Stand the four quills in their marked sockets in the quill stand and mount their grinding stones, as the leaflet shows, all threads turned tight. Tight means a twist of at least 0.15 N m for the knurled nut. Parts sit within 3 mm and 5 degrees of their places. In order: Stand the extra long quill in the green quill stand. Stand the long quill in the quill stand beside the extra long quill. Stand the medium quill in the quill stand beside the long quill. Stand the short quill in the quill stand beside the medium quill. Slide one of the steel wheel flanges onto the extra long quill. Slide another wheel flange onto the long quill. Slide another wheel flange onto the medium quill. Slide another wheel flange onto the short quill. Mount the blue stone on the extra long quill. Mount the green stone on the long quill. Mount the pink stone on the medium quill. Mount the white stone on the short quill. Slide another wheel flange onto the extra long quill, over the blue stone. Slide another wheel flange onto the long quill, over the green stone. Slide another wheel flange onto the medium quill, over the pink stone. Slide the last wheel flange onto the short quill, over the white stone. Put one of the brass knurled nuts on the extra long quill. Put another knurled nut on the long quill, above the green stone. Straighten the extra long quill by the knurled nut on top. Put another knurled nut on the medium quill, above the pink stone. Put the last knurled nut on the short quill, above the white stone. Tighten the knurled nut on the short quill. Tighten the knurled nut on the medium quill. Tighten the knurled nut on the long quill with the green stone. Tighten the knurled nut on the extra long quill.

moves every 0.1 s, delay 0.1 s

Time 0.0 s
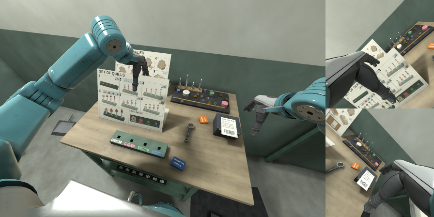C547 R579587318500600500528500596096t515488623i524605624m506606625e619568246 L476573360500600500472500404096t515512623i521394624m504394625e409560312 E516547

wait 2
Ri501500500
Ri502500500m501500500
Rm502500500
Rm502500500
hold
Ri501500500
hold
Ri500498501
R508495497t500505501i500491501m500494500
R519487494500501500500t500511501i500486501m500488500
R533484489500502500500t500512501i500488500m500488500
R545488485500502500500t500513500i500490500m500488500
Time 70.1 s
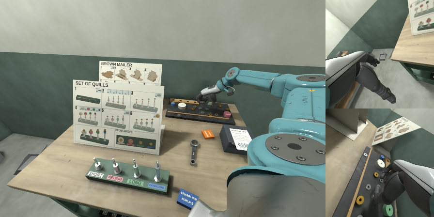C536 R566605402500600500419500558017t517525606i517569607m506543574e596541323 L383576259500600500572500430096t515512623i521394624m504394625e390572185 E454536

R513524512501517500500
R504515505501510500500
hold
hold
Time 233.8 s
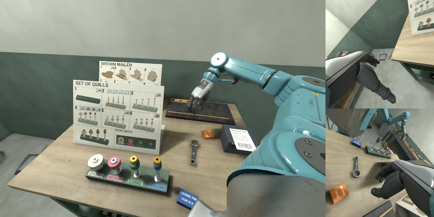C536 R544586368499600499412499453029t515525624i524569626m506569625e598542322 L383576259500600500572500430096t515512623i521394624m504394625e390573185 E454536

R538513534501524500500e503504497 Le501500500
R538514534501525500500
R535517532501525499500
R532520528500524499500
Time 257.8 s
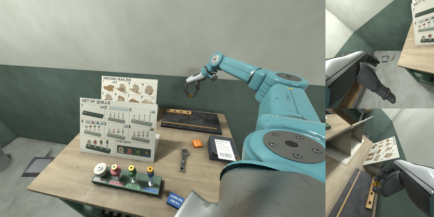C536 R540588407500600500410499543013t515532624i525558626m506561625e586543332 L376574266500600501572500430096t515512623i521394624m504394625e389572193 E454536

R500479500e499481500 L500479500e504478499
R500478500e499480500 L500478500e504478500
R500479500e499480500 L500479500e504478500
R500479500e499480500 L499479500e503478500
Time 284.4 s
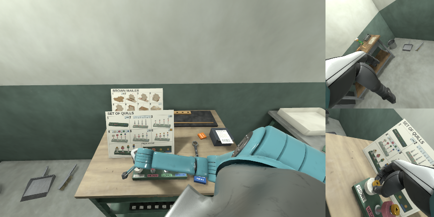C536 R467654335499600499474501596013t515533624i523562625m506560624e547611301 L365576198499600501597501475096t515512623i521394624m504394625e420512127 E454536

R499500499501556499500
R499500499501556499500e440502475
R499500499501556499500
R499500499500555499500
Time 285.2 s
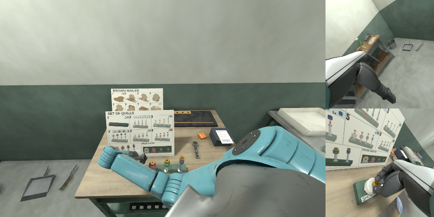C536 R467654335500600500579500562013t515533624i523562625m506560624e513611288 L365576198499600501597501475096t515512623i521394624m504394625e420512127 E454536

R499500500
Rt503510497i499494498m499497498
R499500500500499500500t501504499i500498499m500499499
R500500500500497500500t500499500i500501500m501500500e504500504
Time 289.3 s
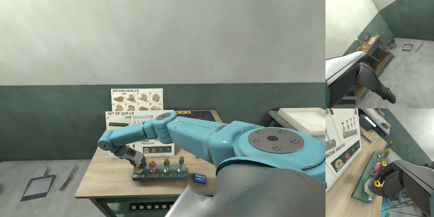C536 R467654335500600500598500481018t514531623i524564625m506562624e504577328 L365577198499600501597501475096t515512623i521394624m504394625e420512127 E454536

R500500500500501500500t501504499i500498499m500499500
R500500500500502500500t501511497i499495499m500495499
R500500500500504500500t502516495i499492498m499493497
R500500500500519500500t502515495
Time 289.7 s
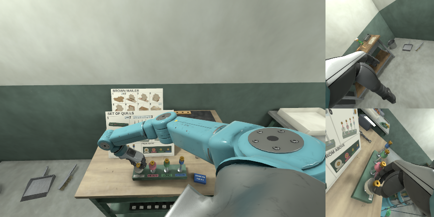C536 R467654335500600500598500479015t515532623i523563625m507562624e504578328 L365577198499600501597501475096t515512623i521394624m504394625e420512127 E454536

R500500500500540500500i499492498m500494498
R500500500500553500500t502514496m500494498e510502505
R500500500500556500500
R500500501500556500500
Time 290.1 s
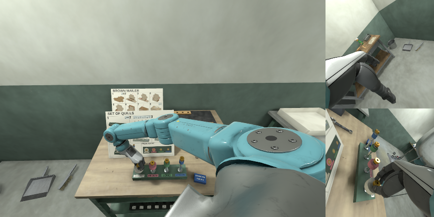C536 R467654335500600500569500428014t515533623i524562625m506561624e508579330 L365577198499600501597501475096t515512623i521394624m504394625e420512127 E454536

R501500500500556500500t502515495i499491497
R501500500500556500500
R501500500500556501500e556506512
R500500500500556501500
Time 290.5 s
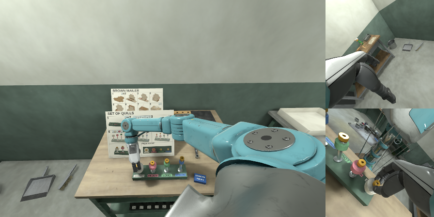C536 R467654335501600500504500400013t514533623i524562625m506561624e521582333 L365576198499600501597501475096t515512623i521394624m504394625e420512127 E454536

R500500500500556501500
R501500499500555501500
R501500500500553500500
R500501499500550500500
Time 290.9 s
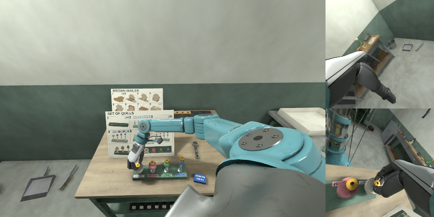C536 R467654335501600500423501436013t514533623i524562625m506561624e549583335 L365576198499600501597501475096t515512623i521394624m504394625e420512127 E454536

R500500498500546501500e531506489
R500500497501544501500e526521478
R500500498501545501500
R499500499501545501500
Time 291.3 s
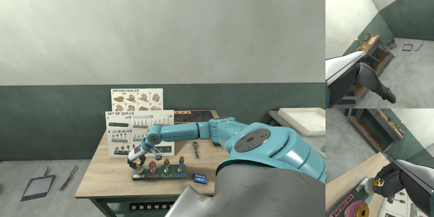C536 R467654335501600500400501499013t514533623i524561625m506561624e560589328 L365577198499600501597501475096t515512623i521394624m504394625e420512127 E454536

R499500499501547501500
R499500500501552500500t504515495
R499500500501556500500
R499500500501557500500
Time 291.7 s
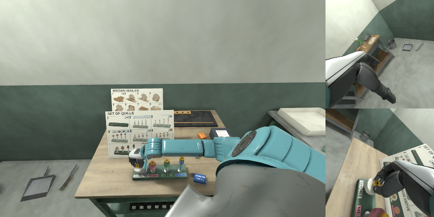C536 R467654335500600499425501566013t514533623i524562625m506561624e557604312 L365576198499600501597501475096t515512623i521394624m504394625e420512127 E454536

R500500499501557499500
R500500499501557499500
R499500499501557499500
R499500499501557498500
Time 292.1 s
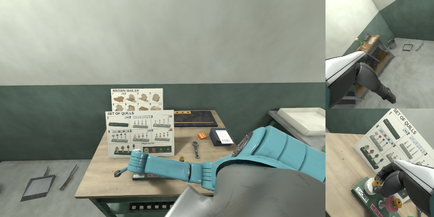C536 R467654335499600499498501600013t515533623i524562625m506561624e537614295 L365576198499600501597501475096t515512623i521394624m504394625e420512127 E454536

R499500499501556498500e440497480
R499500499500556499500
R499500499500544499500
R499500498500522498500
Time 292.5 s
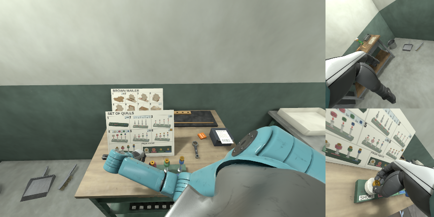C536 R467654335499600499571501570013t515533623i524562625m506561624e515611289 L365576198499600501597501475096t515512623i521394624m504394625e420512127 E454536

hold
hold
hold
R499500500500499500500t502508498i499495499m500497499
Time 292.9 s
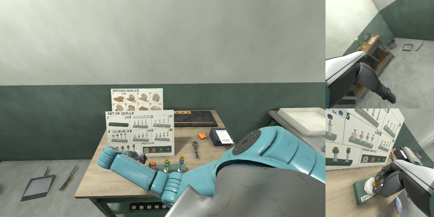C536 R467654335500600500578500562013t515533623i524562625m506561624e512610288 L365576198499600501597501475096t515512623i521394624m504394625e420512127 E454536

R499500500500497500500t499500500i500499500m500499500
R500500500500493500500t500499500i500501500m500501500e510502507
R500500500500486501500t500499500i500502500m500502500
R500500501500470501500
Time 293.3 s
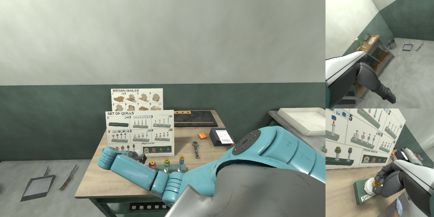C536 R467654335500600500573500568016t515531624i525563625m506561624e516611290 L365576198499600501597501475096t515512623i521394624m504394625e420512127 E454536

R500500501500454500500e547508513
R501500500500446500500
R501500500500444500500i500499500
R500500500500444500500t500500499
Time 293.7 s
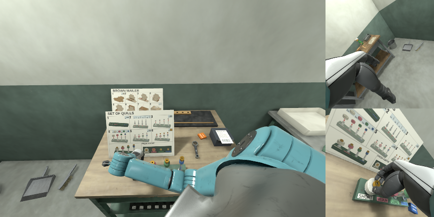C536 R467654335500600500516500599018t515531624i525564625m506563624e537613297 L365576198499600501597501475096t515512623i521394624m504394625e420512127 E454536

R500500500500445500500
R500499500499445501500
R500499500499444501500
R499499500499444501500
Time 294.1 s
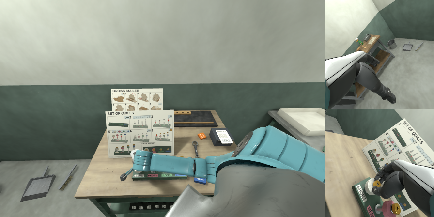C536 R467654335501600500439500579018t515530623i525563625m506563625e557604312 L365576198499600501597501475096t515512623i521394624m504394625e420512127 E454536

R499500501499445501500
R500499502499449501500
R500499502499454501500m500499499
R500499502499456500500e486469530
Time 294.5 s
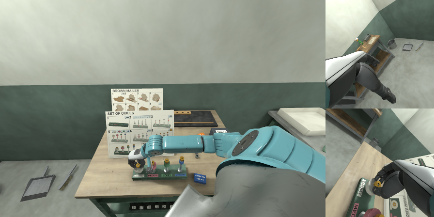C536 R467654334501600501402501521018t515530623i525563625m506563625e561592325 L365576198499600501597501475096t515512623i521394624m504394625e420512127 E454536

R500499503499456500500t500501501e479474526
R499499503499456500500
R499498502499452500500
R498498500499447501500
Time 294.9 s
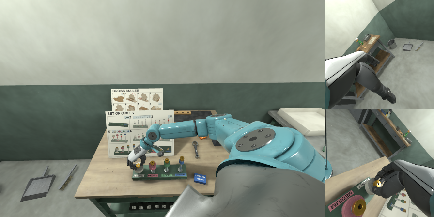C536 R467654335501600501413501450018t515530624i525563625m506563624e550583335 L365576198499600501597501475096t515512623i521394624m504394625e420512127 E454536

R498499500499444501500
R498499500500444500500t499501499
R499499500500444499500
R499499500501444499500m500500501e442490493
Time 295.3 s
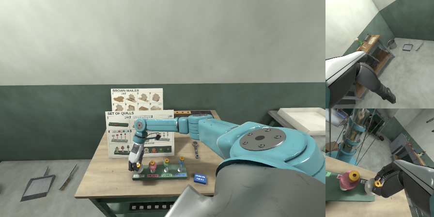C536 R467654335499600500476500403018t515530624i525563625m506563624e528583334 L365576198499600500597501475096t515512623i521394624m504394625e420512127 E454536

R499499500501444499500
R499499501501444499500t499502499
R500500501501444499500
R500500501501444499500
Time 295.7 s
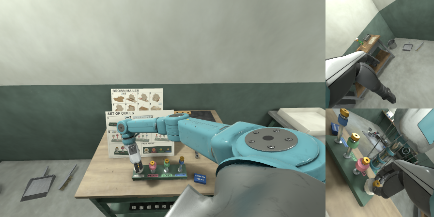C536 R467654335499600499555500416018t514531623i525563625m506563625e508579330 L365577198499600500597501475096t515512623i521394624m504394625e420512127 E454536

R500499501501444499500t500501500e483492494
R499499501501448500500
R500500500501467500500
R500500500
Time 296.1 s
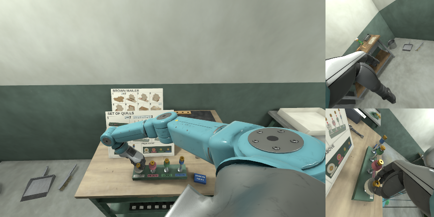C536 R467654335500600499597500477018t514531623i525563625m506563625e504577328 L365577198499600501597501475096t515512623i521394624m504394625e420512127 E454536

hold
hold
Rt501498501i499498500m500498500
R500500500500501500500t501501500i499499500m500499500
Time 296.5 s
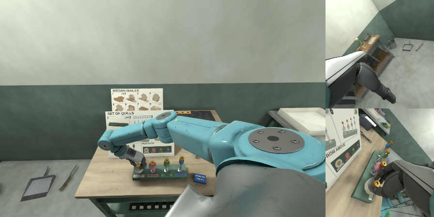C536 R467654335500600500598500481018t514531623i525563625m506563625e504577328 L365576198499600501597501475096t515512623i521394624m504394625e420512127 E454536

R500500500500503500500t502509498i499496499m500497499
R500500500500507500500t502516495i499493497m500494497
R500500500500524500500t502515495i499492497m500493497
R500500500500543500500t501515496i498491498m500492497
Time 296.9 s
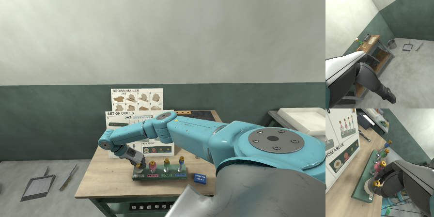C536 R467654335500600500596500472014t515533623i524562625m506562624e504578328 L365576198499600501597501475096t515512623i521394624m504394625e420512127 E454536

R501500500500552500500
R501500500500554500500
R500500500500554500500t504514495e530504513
R500501500500553500500
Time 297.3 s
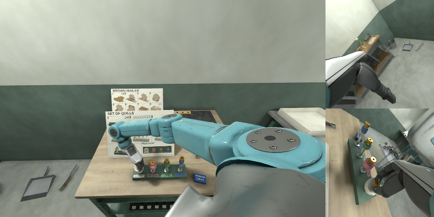C536 R467654335500600500550500414013t513533624i524560625m506561624e512580331 L365576198499600501597501475096t515512623i521394624m504394625e420512127 E454536

R500501500500553500500
R500501500500554500500
R500500500500554501500
R501500500500554501500e556502504
